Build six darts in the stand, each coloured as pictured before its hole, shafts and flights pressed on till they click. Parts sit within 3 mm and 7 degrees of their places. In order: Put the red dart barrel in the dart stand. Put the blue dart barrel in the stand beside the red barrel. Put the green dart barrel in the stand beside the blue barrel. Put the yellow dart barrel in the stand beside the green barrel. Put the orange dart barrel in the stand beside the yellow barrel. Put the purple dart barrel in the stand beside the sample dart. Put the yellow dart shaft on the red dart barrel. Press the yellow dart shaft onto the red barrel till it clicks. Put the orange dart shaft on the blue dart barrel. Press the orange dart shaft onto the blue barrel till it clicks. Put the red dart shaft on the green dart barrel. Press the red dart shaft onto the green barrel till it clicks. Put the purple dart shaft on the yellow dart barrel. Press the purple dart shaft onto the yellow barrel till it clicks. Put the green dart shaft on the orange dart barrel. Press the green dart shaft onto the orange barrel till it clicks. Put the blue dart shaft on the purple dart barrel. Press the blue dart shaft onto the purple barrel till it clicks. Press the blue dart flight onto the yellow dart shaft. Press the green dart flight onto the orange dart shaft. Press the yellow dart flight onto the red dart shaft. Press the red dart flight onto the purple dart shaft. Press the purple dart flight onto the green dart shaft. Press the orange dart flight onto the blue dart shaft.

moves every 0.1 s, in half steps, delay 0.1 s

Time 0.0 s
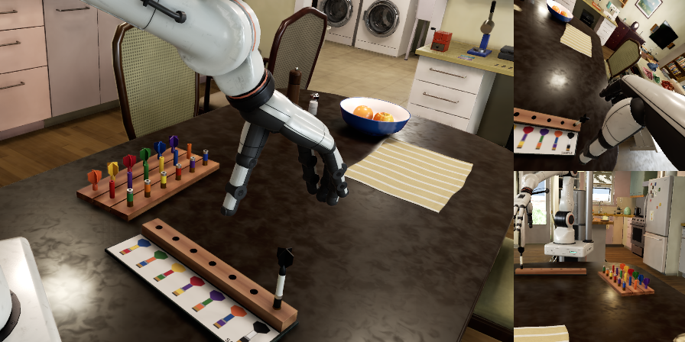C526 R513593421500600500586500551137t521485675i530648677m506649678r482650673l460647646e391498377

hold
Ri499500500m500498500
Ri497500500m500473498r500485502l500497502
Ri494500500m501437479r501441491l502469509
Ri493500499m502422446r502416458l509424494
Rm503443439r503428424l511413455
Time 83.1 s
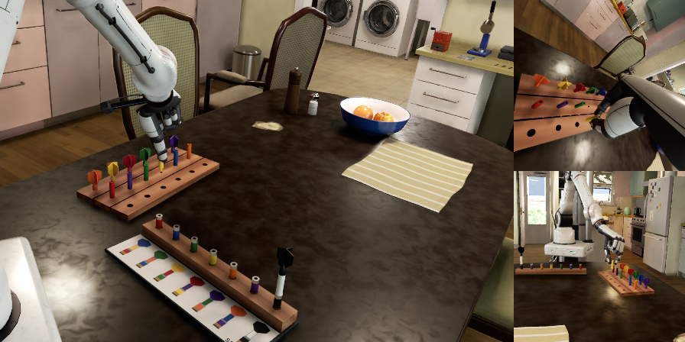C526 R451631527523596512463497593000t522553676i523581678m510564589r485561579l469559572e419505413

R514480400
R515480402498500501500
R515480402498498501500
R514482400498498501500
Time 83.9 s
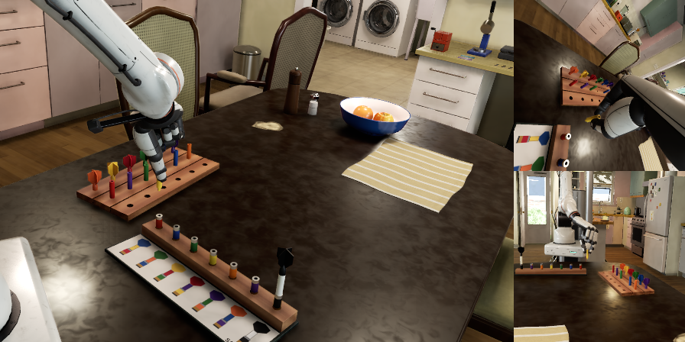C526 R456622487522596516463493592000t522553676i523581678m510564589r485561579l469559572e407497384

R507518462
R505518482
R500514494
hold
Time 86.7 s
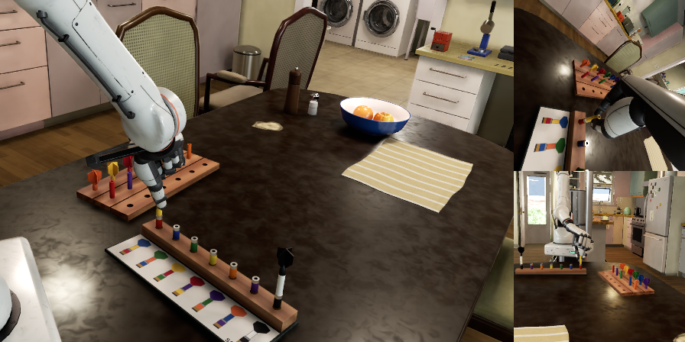C526 R458633479522596517462492592000t521553676i523581678m510564589r485561579l469559572e412498388

hold
hold
Rt500504499i501495498
R500496500t500501500i500499500
Rt500499500i500501500
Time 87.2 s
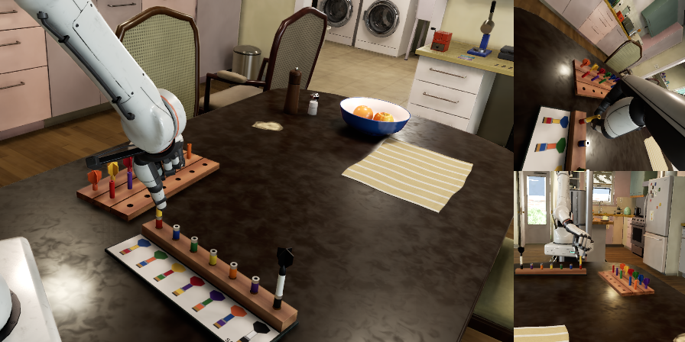C526 R458634479522596517462492592000t521552676i523581678m510564589r485561579l469559572e412498388

Rt500499500i500502500
R500494497t500498500i500502500
R499486498t500497500i499503500
R495472504503500500500t500492500i499508500m500500503r500499502l500499502
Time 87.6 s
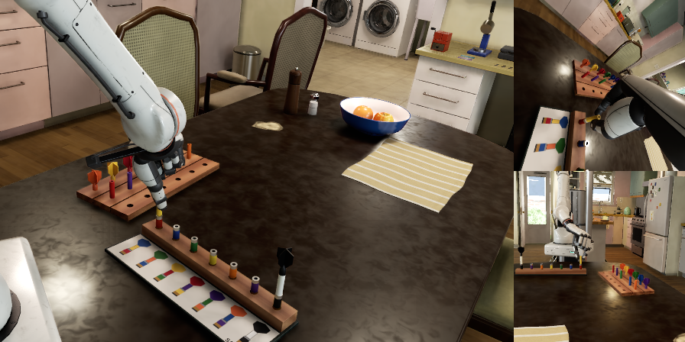C526 R458633479522596517462492592002t521550677i523583678m510564589r485561579l469559572e412498388

R494462511t500487500i499512500m499498510r500497509l501497508
R489466521504500502500t500486500i499514500m499499507r500499507l500499506
R484478530505498503500m499498510r500499504l501499504
R487490527505498503500m500499507r500497505l501498504
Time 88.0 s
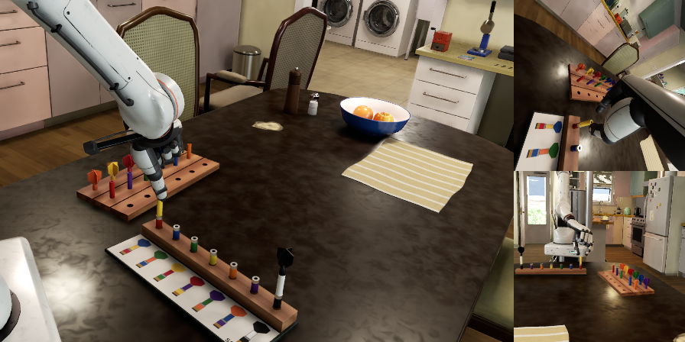C526 R456626482521596519462490592019t521538677i522594679m509563596r486558586l469557578e408498385

R492500518505498503500m500499507r500498507l502498505
R495506507r500498505l501499505
R498508501m500501503r500500503
R498514494r500501501
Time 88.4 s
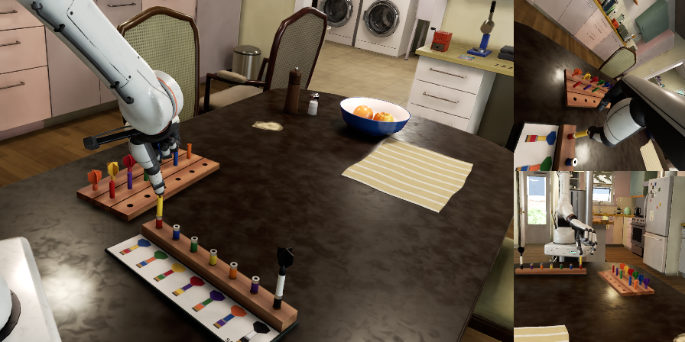C526 R454626487519596522461487591026t521534677i521600679m509561604r486556593l470555584e410498387

R496520490500500500500r500501501
R497526487
R497530487498500501500t503496501
R496528490t506493502
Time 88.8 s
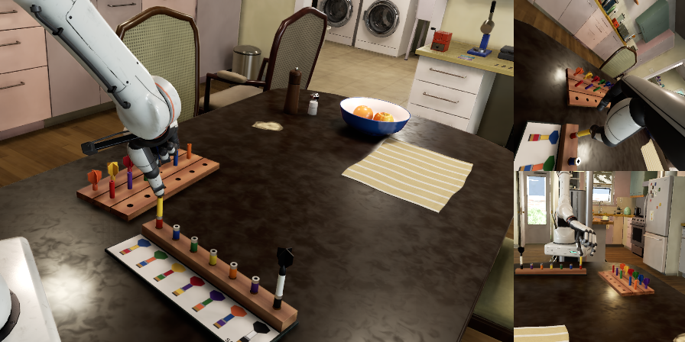C526 R454628486520596522461487591020t516540675i521600679m509562605r486557594l470555584e410498387

R499524496t509489503
R501514502t511486504
R504502505t512485504
R505492509504500502500t512485504
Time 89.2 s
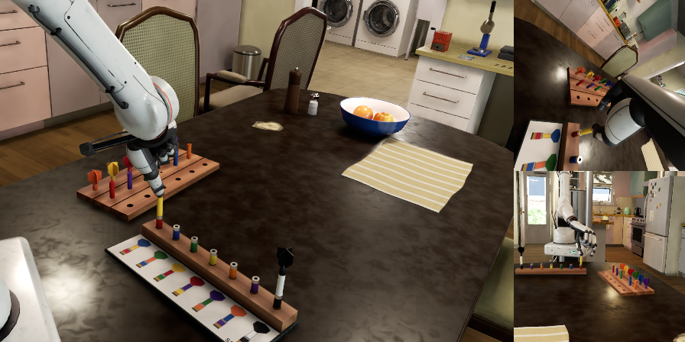C526 R454628486520596521461489591021t518539675i521600679m509562605r486557594l470555584e410498387

R505486509t509489502
R503490503
R502494499t499501500
Rt494506499
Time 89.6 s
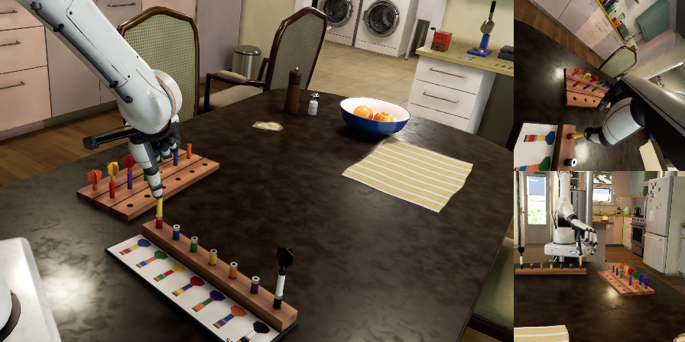C526 R454626487520596522461488591034t528526678i521600679m509562605r486557594l470555584e410498387

R500498500t493508499
R500496500
R500486500t498503499
R501474507500502500500
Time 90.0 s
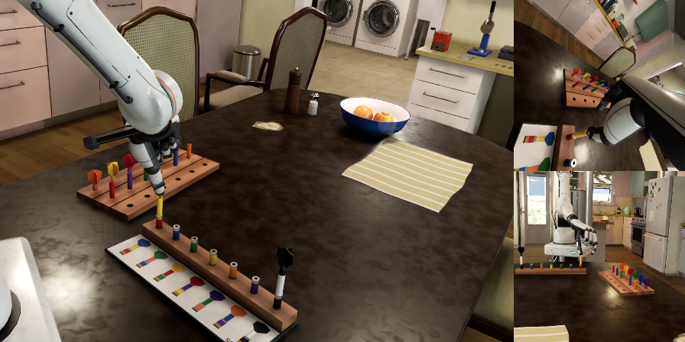C526 R454625487520595522461487591027t522533677i521600679m509562605r486557594l470555584e410498387

R502466530500510500500
R505466554500518500500
R503476577497526500500
R505486588496530498500
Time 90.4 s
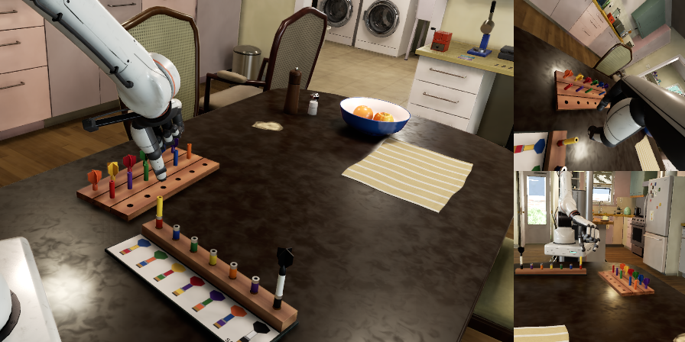C526 R455619494521596520468487594026t521534677i521600679m509562605r486557594l470555584e408498386

R505492578499526498500
R503496558500520500500
R502498548500518500500
R503498546500516497500
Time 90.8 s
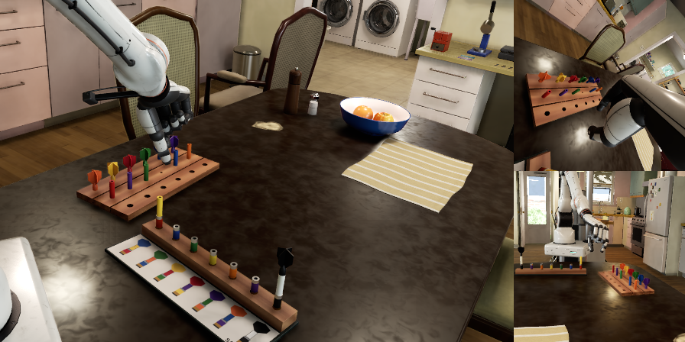C526 R457618511524596512488491599026t521534676i521600679m509562605r486557594l470555584e412499397

R502498538500512497500
R501498531502510499500
R503498524502510499500
R501498523500508500500
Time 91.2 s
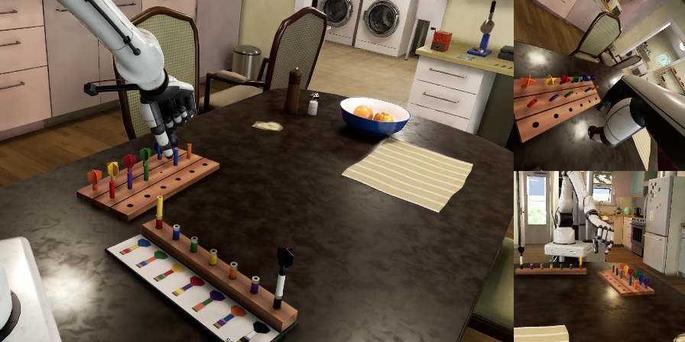C526 R457619519526596509497492600026t521534676i521600679m509562605r486557594l470555584e413500401

R500498524500508500500
R501500523500508500500
R500500524500508500500
R501502523500508500500
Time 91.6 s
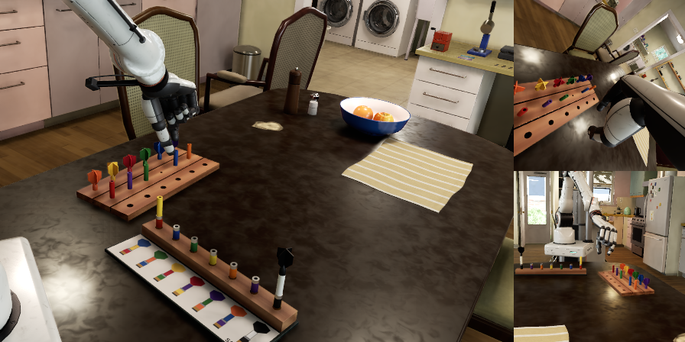C526 R458619524526596507503492600026t521534676i521600679m509562605r486557594l470555584e414502406

R504502529500510497500
R503502534499512498500
R504502541500516500500
R507502544500516500500
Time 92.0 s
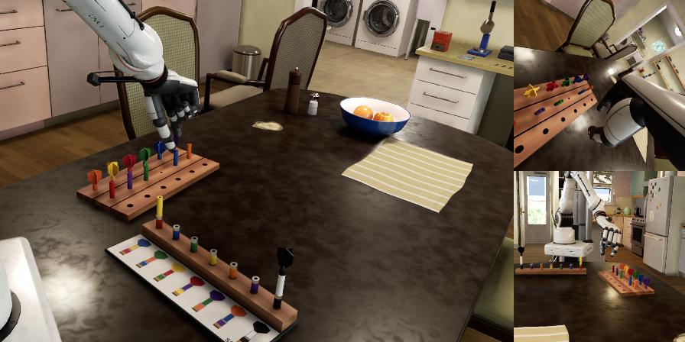C526 R458620532527596503512494599026t521534676i521600679m509562605r486557594l470555584e415505414

R506502556500520500500
R509504577499526498500
R509508596497532500500
R510510600497534500500
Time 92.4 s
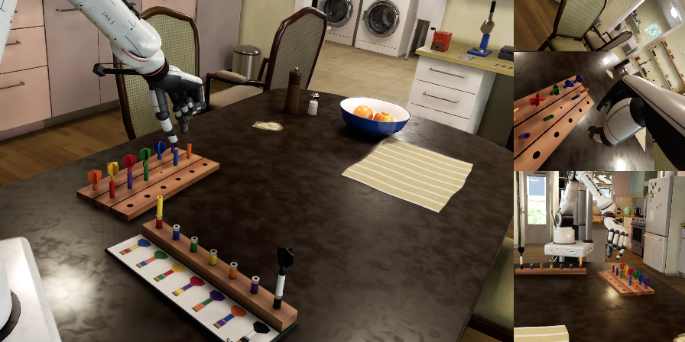C526 R460622544526597497526495596026t521534676i521600679m509562605r486557594l470555584e416510424

R509512596499532498500
R510516587500530500500
R508522578500526500500
R507528571500524500500
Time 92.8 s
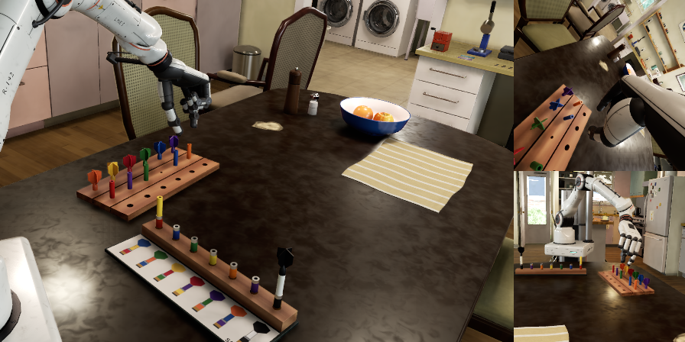C526 R462625565523597488549499587026t521534676i521600679m509562605r486557594l470555584e417526445

R504536563500520500500
R503538540502512499500
R502534517502506499500
R500522506
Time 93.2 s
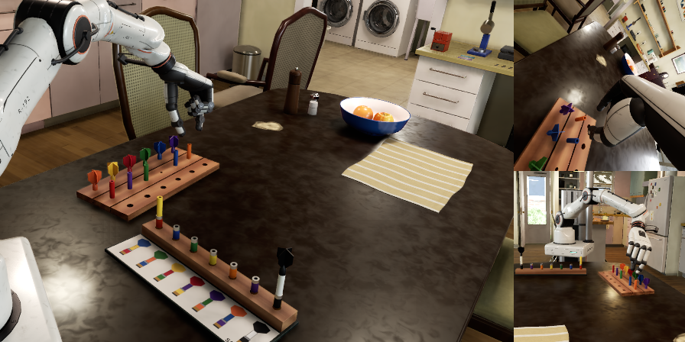C526 R463633578520597483562501579026t521534676i521600679m509562605r486557594l470555584e417547459

R500512500
hold
hold
hold
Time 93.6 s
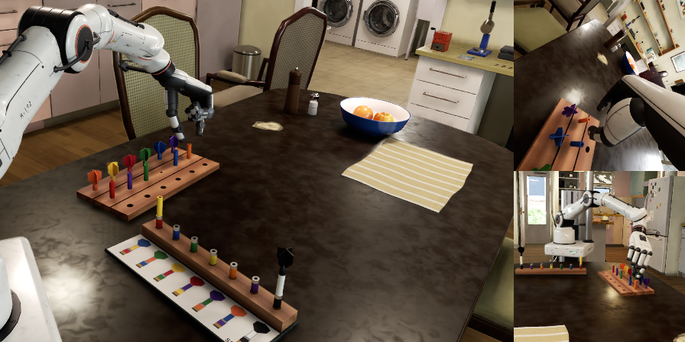C526 R463636579520597484563500578026t521534676i521600679m509562605r486557594l470555584e417550460

hold
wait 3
R499512498t500504500i500493499
R499526498498502501500
R499536498t500504500i500493500
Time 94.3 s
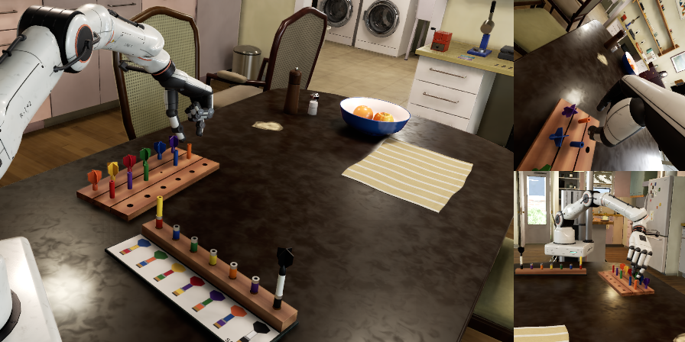C526 R463637579520597484563500578025t521534676i521599678m509562605r486557594l470555584e417550461

R499534498t500504500i500496500
R499524498i500496500
R500514497t500504500i500494500
Rt500504500
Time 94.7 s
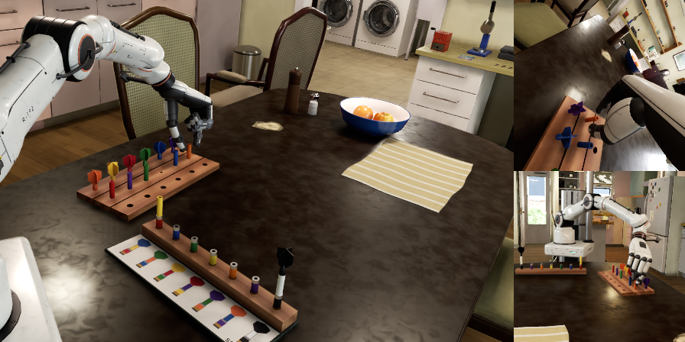C526 R463645579519597483563501577016t522540677i522592678m509562605r486557594l470555584e417554462

R499500496t500504500i501495500
Rt500504500i501494500
Rt500504500i501494500
Rt499504500i500495500
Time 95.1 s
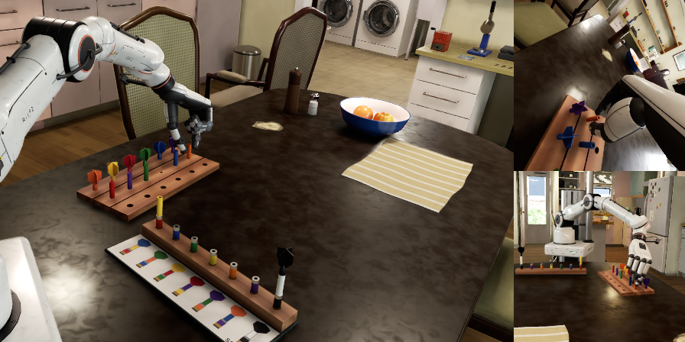C526 R463646579519597483563501577008t522544677i523585678m509562606r486557594l470555584e417554462

Rt499504500i500494500
Rt500504500i501494500
Rt500505500i501494500
Rt501502499i501497498
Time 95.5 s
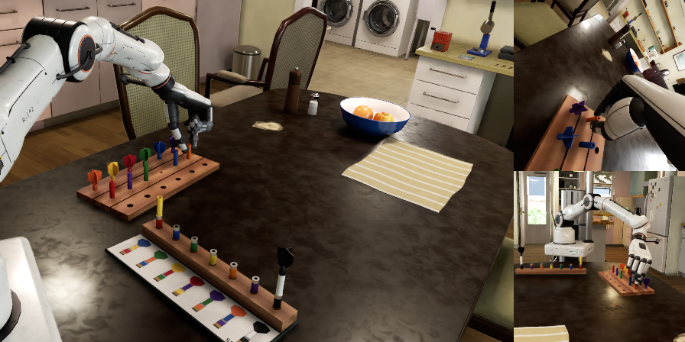C526 R463646579519597483563501577001t521548677i523579679m509562606r486557594l470555584e417554462

Rt501506498i501493497m500500497r500500498l500500498
Rt501508497i501492496m500499495r500500496l501501496
Ri501493498r500500496
Rm500500495r500500496l501501496
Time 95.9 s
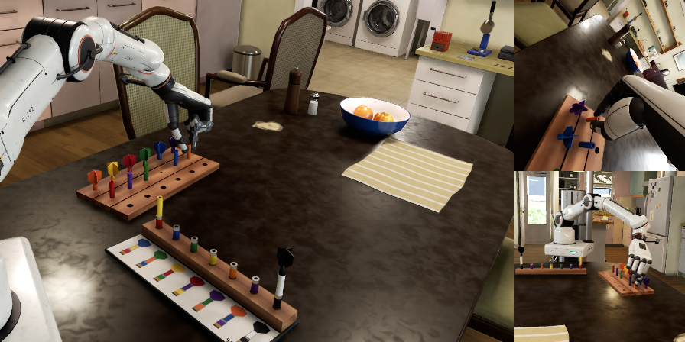C526 R463646579519597483563501577000t521549676i523578678m509562603r486557592l470556582e417554462

R500490497m500500495r500500496l501501497
R500482497i501492497r500501496l501501497
R499468490m500500496r500501496l500501497
R500458479m500500496r500501496l500501497
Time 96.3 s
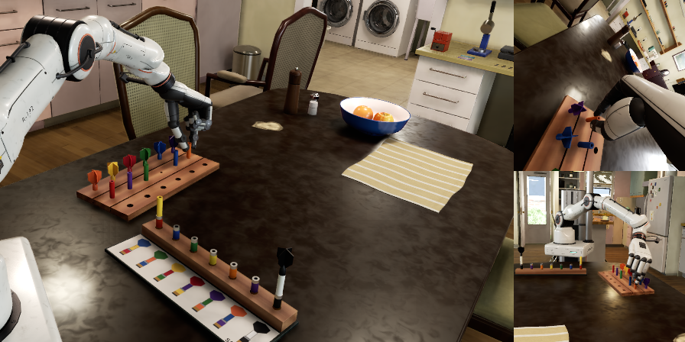C526 R463644579519597483563501577000t521549676i523578678m509562597r486557586l470557578e417552461

R503454452501504502500
R505460424500508500500i501493498m500500496r500501496l500501497
R505468403500510500500
R507476393500510500500m500501497r499501497l500501498
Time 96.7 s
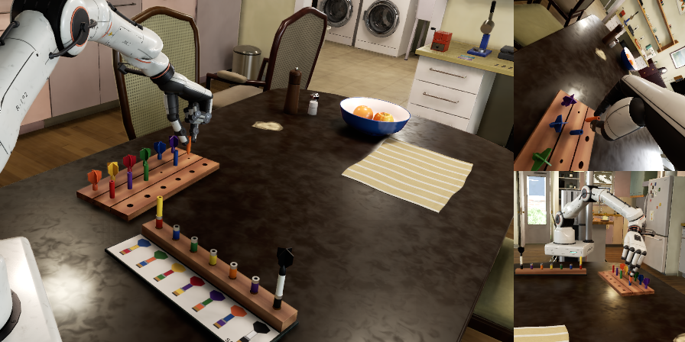C526 R464636569519597483565500576000t521549676i523578678m509562593r486558583l470558575e417539455

R509480389500510500500m500502498r499502498
R507482390497510500500
R506482388497510500500
R506482388497512500500
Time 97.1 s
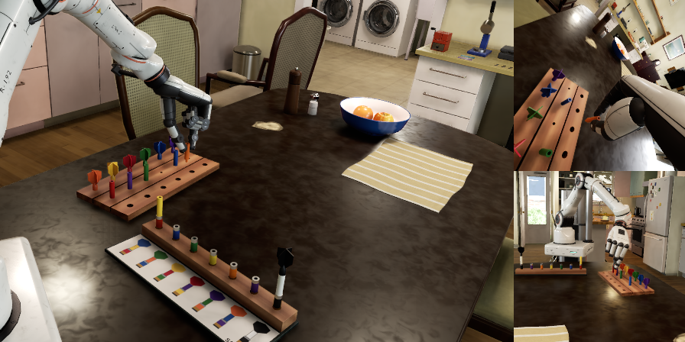C526 R465632546518597483570499571000t521549676i523578678m509564590r486560580l469559573e416521439

R506482388497512500500
R509482391496510501500
R509482391496510501500
R507482390497512500500
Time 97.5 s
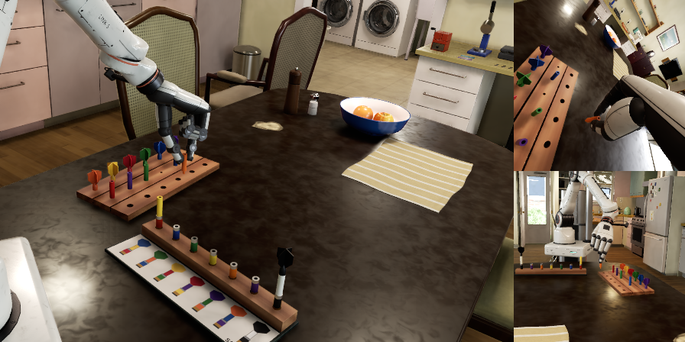C526 R466627519517597482576499565000t521549676i523578678m509564590r486560580l469559573e414507419

R507482390497512500500
R507482390497510500500
R507484390497510500500
R507484390497512500500
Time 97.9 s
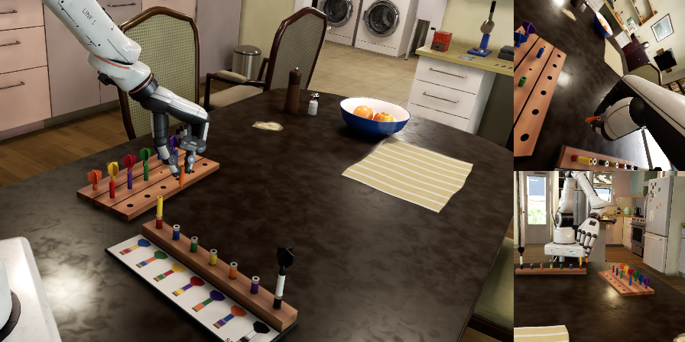C526 R468624496515597481581499559000t521549676i523578678m509564590r486560580l469559573e410500401

R508490400497510500500
R507498414497508500500
R506508437496506501500
R504516456496506501500
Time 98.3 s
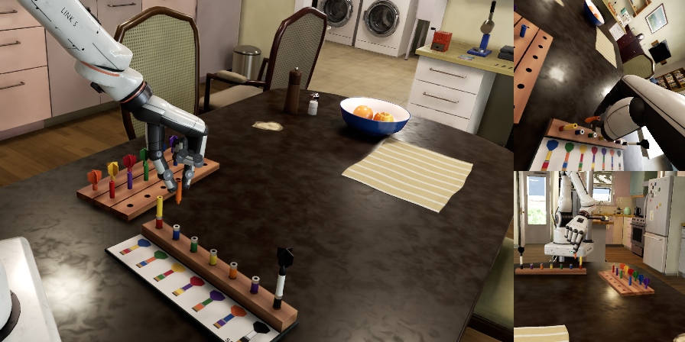C526 R469622477514597480584498554000t521549676i523578678m509564590r486560580l469559573e407498389

R503518479
R500512494
R500506497
hold
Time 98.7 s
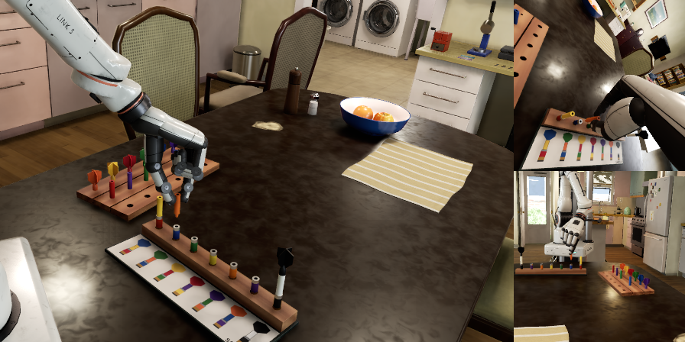C526 R469626471513597479586500552000t521549676i523578678m509564590r486560580l469559573e407498388

hold
hold
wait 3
R500502500
R500506500
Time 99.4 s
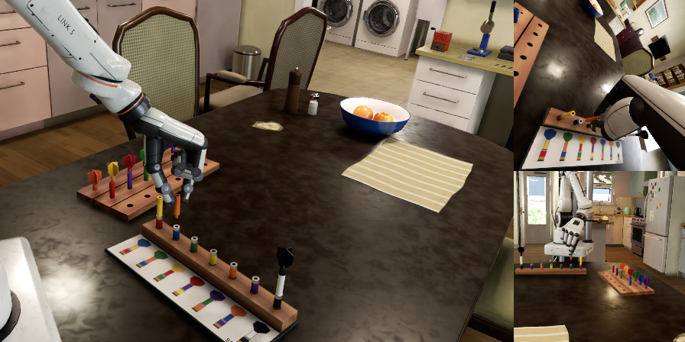C526 R469626471513597478586500552000t521549676i523578678m509564590r486560580l469559573e407498388

R500510500
R500510500498500501500
R500510500
R500510500
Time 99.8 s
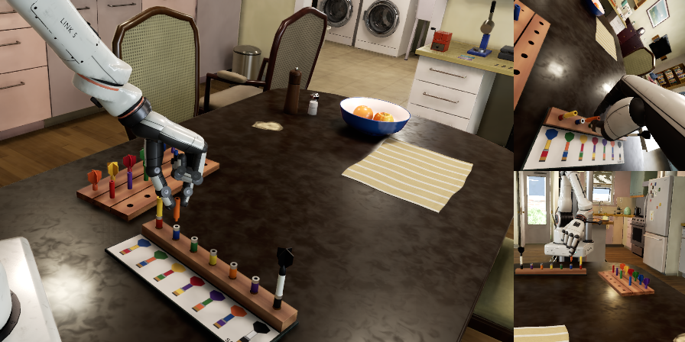C526 R469628471513597477586501552000t521549676i523578678m509564590r486560580l469559573e408498390

R502510499
R502508499
R502506499
R500506497
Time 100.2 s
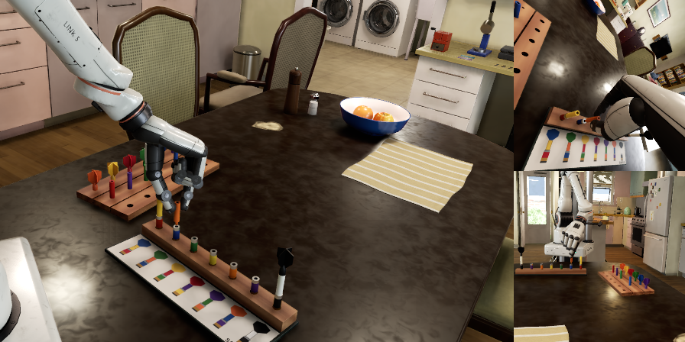C526 R469631472513597477586501552000t521549676i523578678m509564590r486560580l469559573e409498392

R500506497
R502506499
R502508499
R500508497
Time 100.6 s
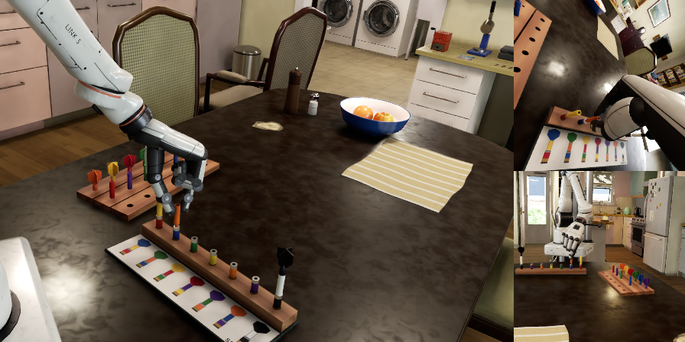C526 R469632472513597477586501552000t521549676i523578678m509564590r486560580l469559573e409498393

R500508497
hold
hold
hold
hold
